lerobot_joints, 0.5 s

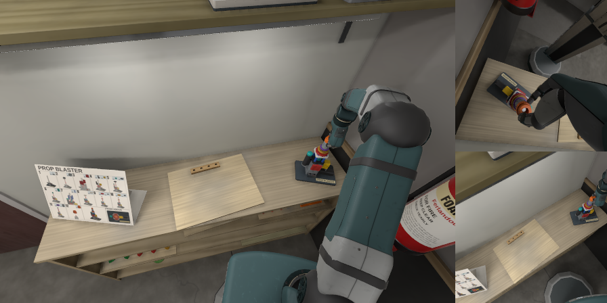R joints 13 46 76 58 169, 671 -145 283, 60 -2 -80, -80 3 -60, 14, tips 17 25 124, 16 65 126, 6 43 69. Torso joints 781. Base. Head 11 51. Camera 14 187 927, 61 12 -78, 19 -98 0
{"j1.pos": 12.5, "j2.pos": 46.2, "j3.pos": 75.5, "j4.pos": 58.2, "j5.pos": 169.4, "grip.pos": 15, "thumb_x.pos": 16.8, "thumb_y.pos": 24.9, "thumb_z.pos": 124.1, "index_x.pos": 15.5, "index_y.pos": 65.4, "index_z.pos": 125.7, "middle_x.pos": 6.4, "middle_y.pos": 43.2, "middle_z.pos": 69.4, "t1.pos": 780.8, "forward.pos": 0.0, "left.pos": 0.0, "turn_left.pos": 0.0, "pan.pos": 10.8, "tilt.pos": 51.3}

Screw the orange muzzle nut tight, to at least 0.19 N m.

{"j1.pos": 12.5, "j2.pos": 46.3, "j3.pos": 75.5, "j4.pos": 58.1, "j5.pos": 169.1, "grip.pos": 29, "thumb_x.pos": 15.9, "thumb_y.pos": 15.6, "thumb_z.pos": 124.3, "index_x.pos": 15.3, "index_y.pos": 76.5, "index_z.pos": 125.4, "middle_x.pos": 6.4, "middle_y.pos": 43.2, "middle_z.pos": 70.9, "t1.pos": 780.8, "forward.pos": 0.0, "left.pos": 0.0, "turn_left.pos": 0.0, "pan.pos": 10.8, "tilt.pos": 51.3}
